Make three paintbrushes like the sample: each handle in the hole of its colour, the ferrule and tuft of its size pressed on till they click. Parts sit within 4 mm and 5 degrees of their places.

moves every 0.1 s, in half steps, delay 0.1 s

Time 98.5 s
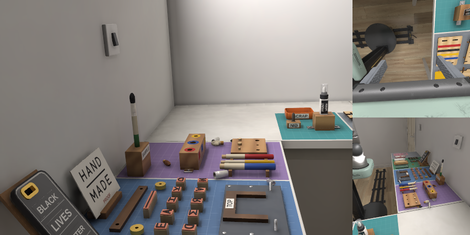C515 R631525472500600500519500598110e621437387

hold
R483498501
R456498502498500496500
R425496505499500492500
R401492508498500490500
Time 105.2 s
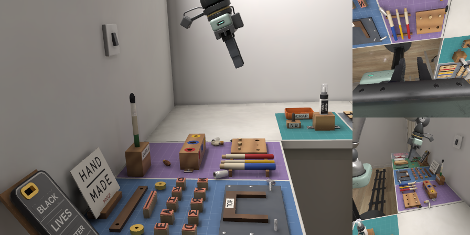C515 R540538474535593494522498597026e585451427

R508604494496498489500
R505606497496498489500
R503606497496498492500
R501604496496498492500
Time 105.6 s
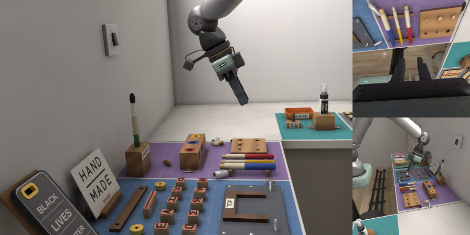C515 R541562473543590491521499598026e574460432

R500594497
R498584499498498499500
R500560500
R500536500
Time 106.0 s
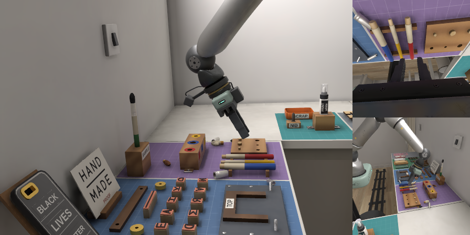C515 R541581473546588490520500598026e566470437

R500514500
R500504500
hold
hold
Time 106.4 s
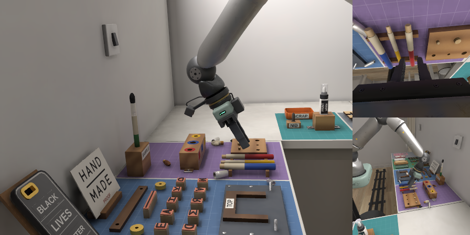C515 R541585473546588490520500598026e565471437

R502518501501500498500
R502536501
R500542500
R500538500
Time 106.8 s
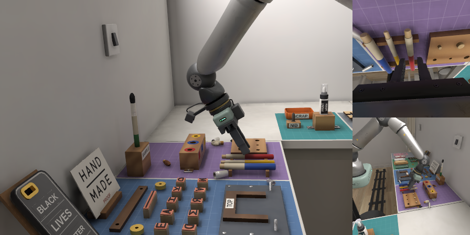C515 R541591473547588491520500598026e563475438

R500528500
R500516500
hold
hold
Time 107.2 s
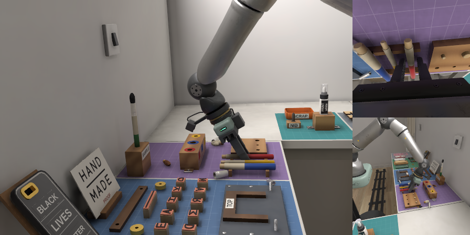C515 R541595473546588491520500598026e561477439

hold
R500502500
R499504502
R499506502499502502500
R500506500
hold
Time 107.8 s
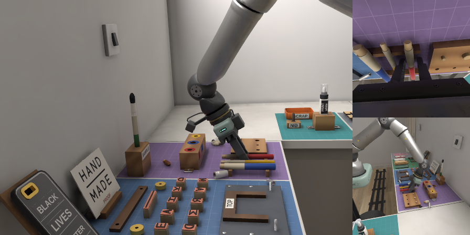C515 R541596473546588490521500598026e561478440

R500502500
R500504500
R500504500
hold
R500500500
hold
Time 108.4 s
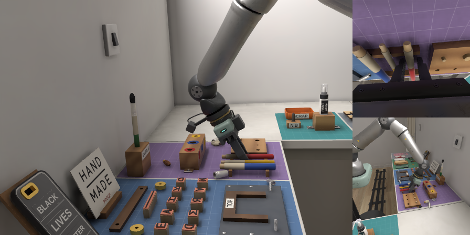C515 R541596473546588490521500598026e561478440

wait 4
R500500500500500500474
hold
hold
hold
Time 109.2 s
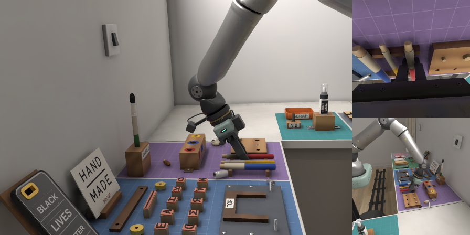C515 R541596473546588490521500598013e561478440

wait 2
R500496500
R500488500502500501500
R496466502502500507500
R489442507504502514500
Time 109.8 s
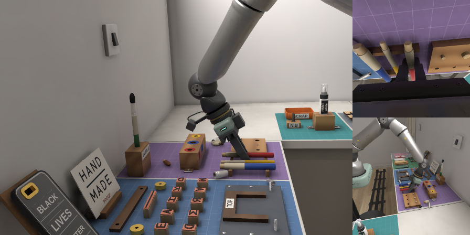C515 R541593473544589491521500598013e563475439

R477428512508508531500
R466426516512512544500
R459428515514514551500
R454432514516514553500
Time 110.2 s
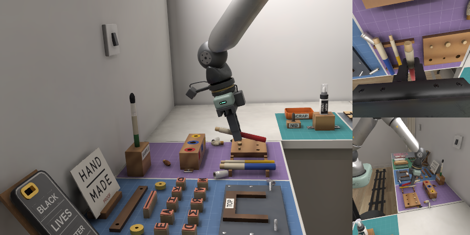C515 R534577476515599497528499596013e577459435

R450436510519516552500
R448442506520518551500
R448448503521520549500
R446454502524520549500
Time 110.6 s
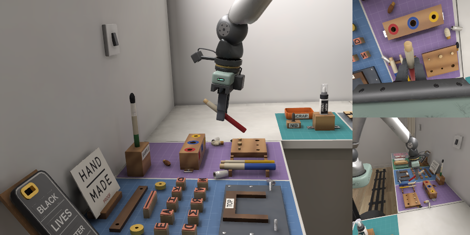C515 R523564478477596513542498591013e590448428

R444460498525522548500
R444468495527524546500
R447478495528524544500
R450488494528524542500
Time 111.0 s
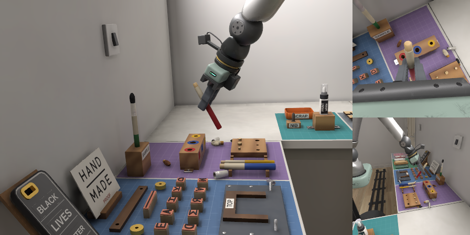C515 R511557477450578537558498582013e591445419

R453502497530524539500
R456516500532524537500e421540457
R466534500527520530500
R480550502522514521500
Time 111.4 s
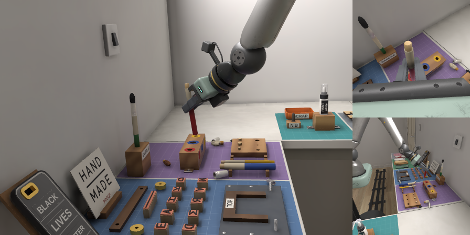C515 R502560477441553561571500570013e576453410

R489542501511508512500
R496526502
R502512501500500500500
hold
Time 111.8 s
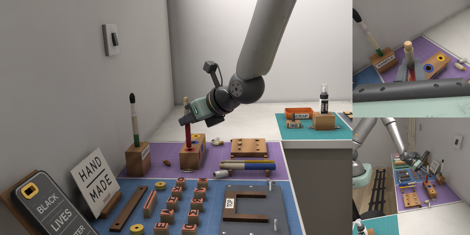C515 R501566477440547565574500567013e568460410

hold
hold
hold
R500504503
R500506506
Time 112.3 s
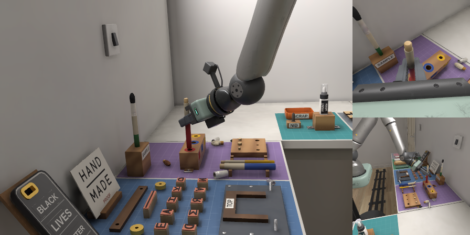C515 R501567477440547565574500568013e568460410

R500510503
R500510500
R500510500
R500512500
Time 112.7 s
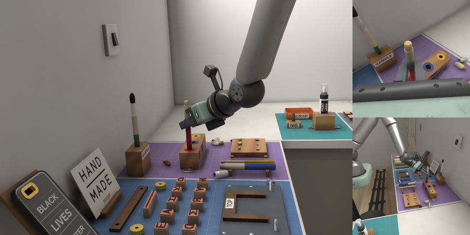C515 R501569477440547565574500568013e566461410

R499514502
R500512500
R500510500
R500510500
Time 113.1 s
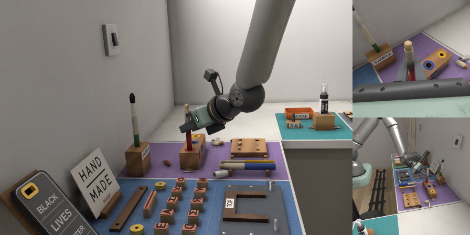C515 R501572477440547565574500568013e564463411

R500510500
R502512501
R502512501
R500512500
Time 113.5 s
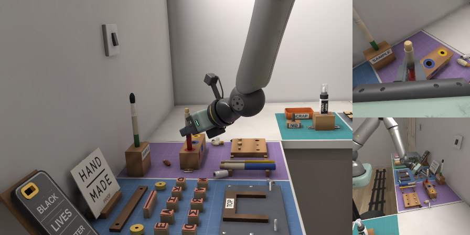C515 R501574477440547565574500568013e563465412

R500510500
R499510502
R500510500
R500512500
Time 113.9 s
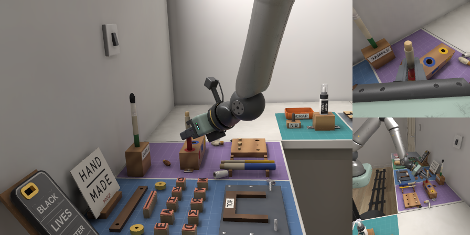C515 R501576477440547565574500568013e561466412

R500512500
hold
hold
R500502500500500500511
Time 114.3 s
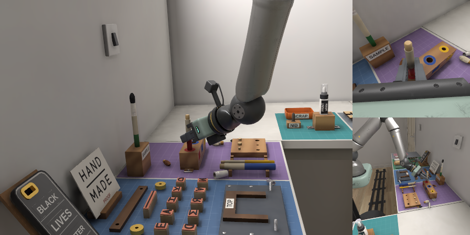C515 R501578477440547565574500568013e560467412

hold
hold
hold
hold
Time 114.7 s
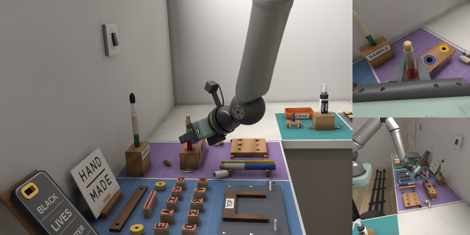C515 R501578477440547565574500568024e560468412

hold
hold
hold
hold
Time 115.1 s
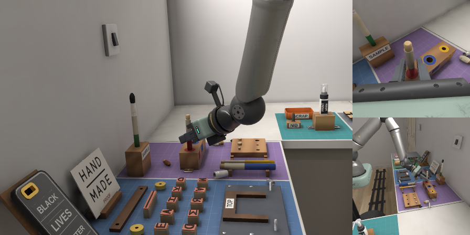C515 R501578477440547565574500568024e560468412

hold
hold
hold
hold
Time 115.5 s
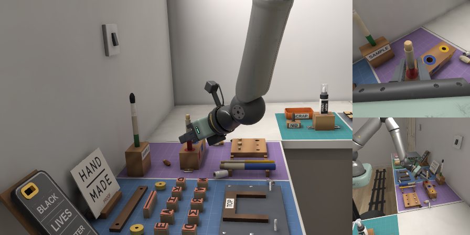C515 R501578477440547565574500568024e560468412

R504496495
R510494488
R518488479
R529482475498500499500
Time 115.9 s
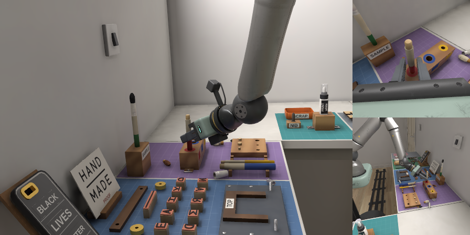C515 R503577475440547565574500568024e562466411

R546470489489498488500
R559460511477496478500
R558460536468502473500
R550468555465510470500
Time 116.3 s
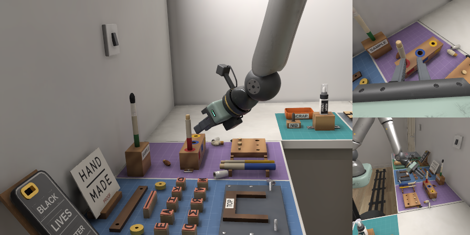C515 R514569477447564557573500568024e577453413

R540476568463518469500
R534482571464526472500
R527488567465534476500
R523492566466542479500
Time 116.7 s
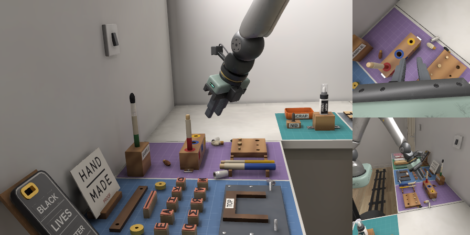C515 R522565492472586543585501553024e577453413

R517498564467546483500
R514506561469548487500
R512512557469552490500
R509518555471554494500
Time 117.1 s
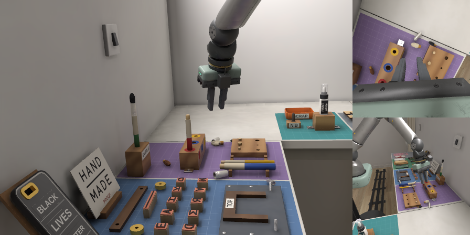C515 R525565505495596526598501518024e564465419

R507524550476554498500
R504528548477556502500
R500536544479558503500
R498544540481556505500
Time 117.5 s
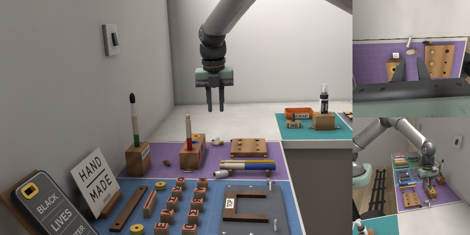C515 R526572516502600509597500474024e557479434

R497556531486550507500
R498562524490540505500
R498552512495524503500
R499534504
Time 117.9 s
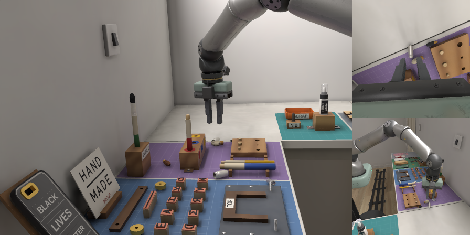C515 R525584522500600500585500447024e555490444

R500516500
hold
R500500500
hold
R500502500
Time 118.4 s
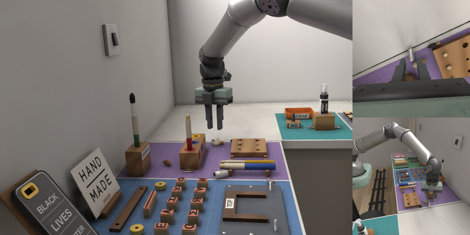C515 R525586522500600500584500446024e555491444

R502518501500502500500
R503536503
R503542503
R502540501
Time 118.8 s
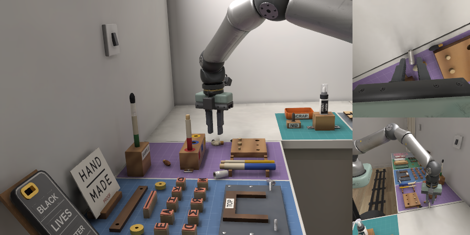C515 R526592522500600500584500446024e554494445

R500530500
R498520499
R498508499
R500504500
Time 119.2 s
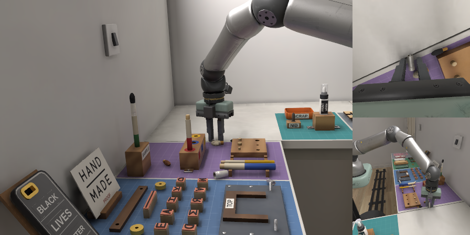C515 R526597522500600500584500446024e554497446

hold
R500500500500500500477
hold
hold
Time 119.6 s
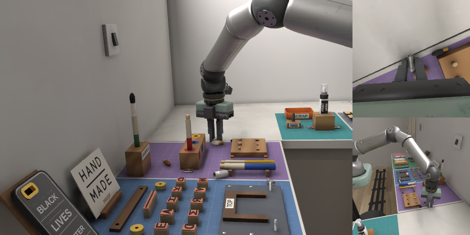C515 R526597522500600500584500446013e554497446

hold
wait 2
R500490500
R498474499501498498500
R494444492511488493500e492470459
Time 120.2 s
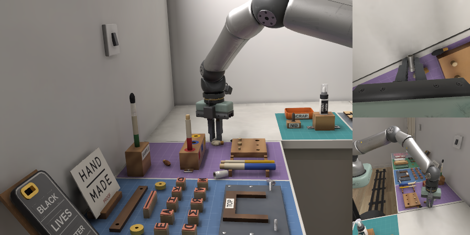C515 R526596522500600500584500446013e554495446

R490420484522476490500e487454429
R485418474530466489500
R482428469534460487500
R480438465536456488500
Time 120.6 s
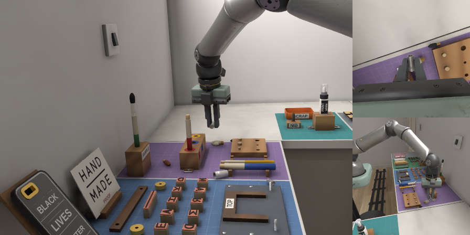C515 R523579518505598519593502464013e552484427

R480442462538454493500
R480444462538454495500
R477446459537454497500
R477448459536454501500
